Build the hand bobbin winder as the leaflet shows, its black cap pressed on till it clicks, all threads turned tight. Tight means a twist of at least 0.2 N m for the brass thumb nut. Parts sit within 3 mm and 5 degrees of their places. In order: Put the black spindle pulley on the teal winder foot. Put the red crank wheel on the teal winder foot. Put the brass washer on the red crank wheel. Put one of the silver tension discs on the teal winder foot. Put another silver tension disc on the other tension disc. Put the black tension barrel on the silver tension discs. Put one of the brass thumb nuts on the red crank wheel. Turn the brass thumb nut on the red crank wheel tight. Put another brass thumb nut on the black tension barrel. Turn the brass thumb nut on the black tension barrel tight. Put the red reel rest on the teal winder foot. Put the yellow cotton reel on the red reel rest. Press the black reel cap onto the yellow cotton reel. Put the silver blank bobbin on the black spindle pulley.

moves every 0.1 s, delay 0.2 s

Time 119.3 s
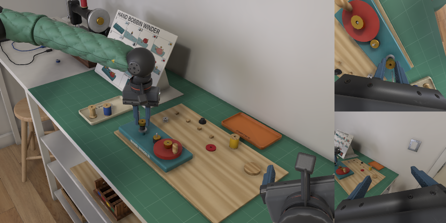C533 R562604366535517592587457475110e532686230 L480661479499600500402499522024e360587513

L498499500500558500500e504508501
L498499500499556500500
L499499500500550500500e504507501
L499499500500543500500
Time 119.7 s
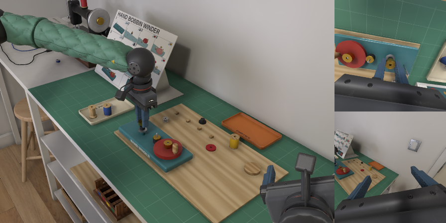C533 R562604366535517592587457475110e532686230 L480661479500600500451499587024e359590513

L499499500500526500500
hold
hold
hold
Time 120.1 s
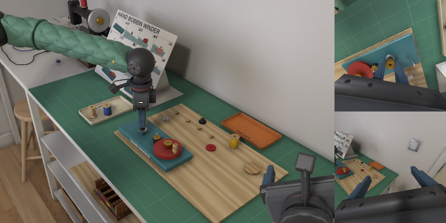C533 R562604366535517592587457475110e532686231 L480661479500600500500500600024e359593514

L498499500500483500510e503499500
L498499500500464500509
L498499500500451500500e504495499
L499499500500447500500
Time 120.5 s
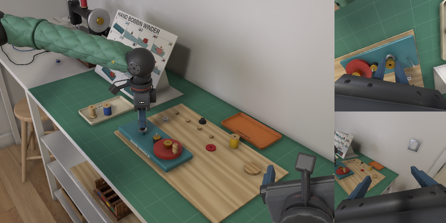C533 R562604366535517592587457475110e532686231 L480661479500600500484500599032e359592514

L499498500500444500500e504495499
L499499500500443500500
L499498500500443500500e503494499
L498499499500444500500
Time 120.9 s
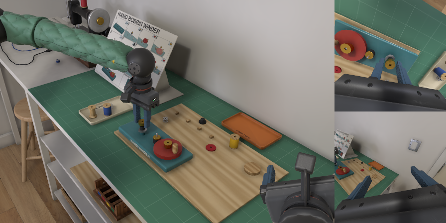C533 R562604366535517592587457475110e532686230 L480661479499600500419499558033e359590513

L498498500500443500500e504493498
L499498500500443500500
L499498500500442500500e505493498
L499499500500444500500
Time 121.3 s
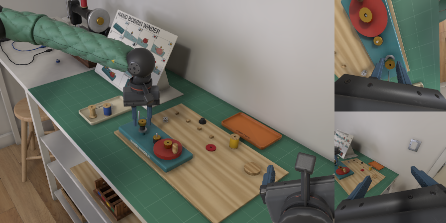C533 R562604366535517592587457475110e532686231 L480661479499600500402499479033e360587513

L499498500501444499500
L499499500501444500500e505493498
L498499500500444500500
L499499499500443500500e507491497
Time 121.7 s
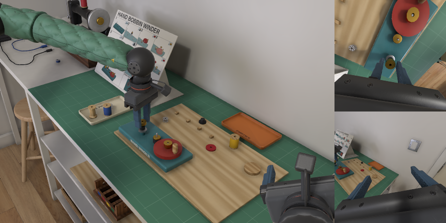C533 R562604366535517592587457475110e532686231 L480661479500600500449500414033e360584512

L499499500500442500500
L499498500500443500500
L498499500500444500500e506491497
L498499500500443500500
